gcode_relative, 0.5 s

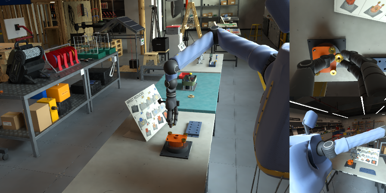R 630 -346 147, 0 0 -100, -6 -100 0, 14, tips 0 -19 176, 15 18 177, -15 18 177. Base. Camera 282 1134 871, 31 -89 -33, -95 -31 -5

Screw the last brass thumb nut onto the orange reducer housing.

G91 G1 X3.8 Y82.5 Z-17.8 A0.1 B-0.3 C41.8 S0.1
